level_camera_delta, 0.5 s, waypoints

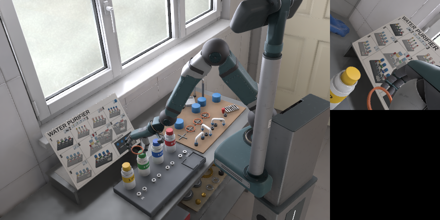R -189 969 1087, -20 98 3, -97 -20 15, 51, tips 15 13 124, 21 79 125, 4 78 126. Base. Camera 1166, -4 57 82, 100 6 0

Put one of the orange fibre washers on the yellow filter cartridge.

R452511432500486505485t500510499i500495500m500494499 B500500500
